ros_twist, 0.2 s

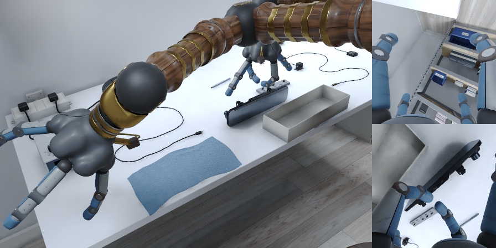R 694 62 118, 0 0 -100, 100 2 0, 12, tips 0 -16 163, 146 0 157, 0 16 163, -146 0 158. L 451 835 281, 41 65 -64, -47 -46 -76, 195, tips 0 110 179, 110 0 179, 0 -110 179, -110 0 179. Camera -112 824 712, 72 -39 -57, -53 -85 -8

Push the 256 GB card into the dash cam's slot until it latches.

right_twist: {linear: {x: 0.000, y: 0.000, z: 0.000}, angular: {x: 0.00, y: 0.00, z: 0.00}}
right_gripper: {position: 0.002}
right_thumb: {thumb_x: 0.000, thumb_y: 0.081, thumb_z: 0.017}
right_index: {index_x: -0.136, index_y: 0.008, index_z: 0.084}
right_middle: {middle_x: 0.000, middle_y: 0.016, middle_z: 0.055}
right_ring: {ring_x: 0.159, ring_y: 0.005, ring_z: 0.101}
left_twist: {linear: {x: 0.000, y: 0.000, z: 0.000}, angular: {x: 0.00, y: 0.00, z: 0.00}}
left_gripper: {position: 0.195}
left_thumb: {thumb_x: 0.000, thumb_y: 0.000, thumb_z: 0.000}
left_index: {index_x: 0.000, index_y: 0.000, index_z: 0.000}
left_middle: {middle_x: 0.000, middle_y: 0.000, middle_z: 0.000}
left_ring: {ring_x: 0.000, ring_y: 0.000, ring_z: 0.000}
